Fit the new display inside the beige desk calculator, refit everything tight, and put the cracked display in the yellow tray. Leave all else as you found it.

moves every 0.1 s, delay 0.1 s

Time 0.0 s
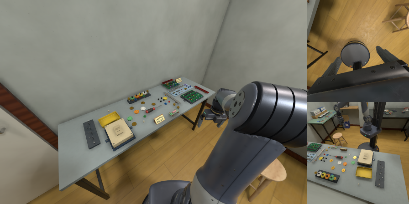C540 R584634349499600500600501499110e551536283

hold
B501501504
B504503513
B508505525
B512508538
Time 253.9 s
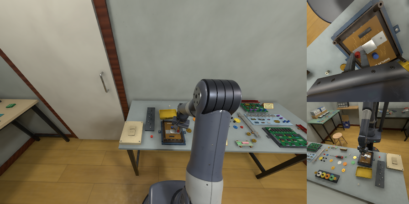C540 R544665361500600500406500534018e540543306

hold
R500500500500500500510
R500500500500500500509
hold
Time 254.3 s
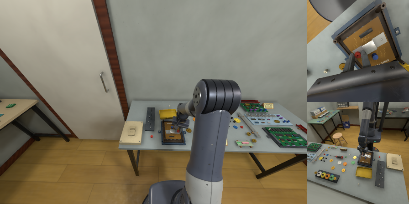C540 R544665361500600500405500532026e539543306

R501499499
R501499499500504500500
R501499499500524500500
R500500500500546501500
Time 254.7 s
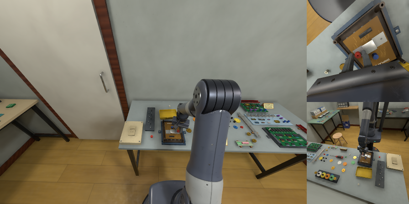C540 R544665361500600500408500539027e539543306

R500500500501556501500
R500499499500557500500
R500499499500557500500
R500500500500557501500
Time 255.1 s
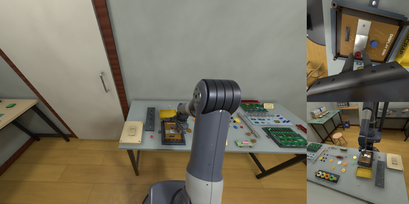C540 R544665361500600500467500594027e539543306

R501500499500558501500
R501499499500558500500
R500499499500557500500
R500500500501557501500
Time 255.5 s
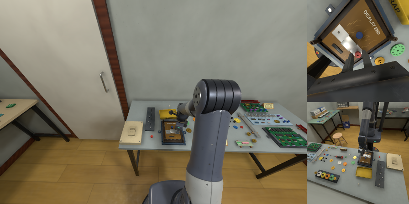C540 R544665361500600500552500586027e539543306

R500500500501558501500
R500499499500557501500
R500499499500557501500
R501500499500558500500
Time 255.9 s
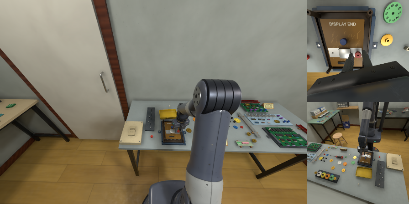C540 R544665361500600501599500516027e539543306

R501500499500558500500
R500500499500558501500
R500499500500557501500
R500499500500558501500
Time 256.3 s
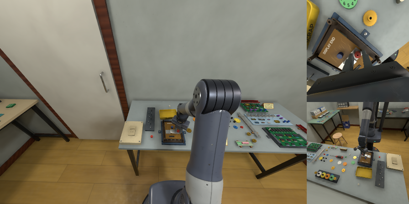C540 R544665361500600500575500434027e539543306

R500500500501558500500
R501500499501557500500
R501499499500557501500
R501499499500558501500
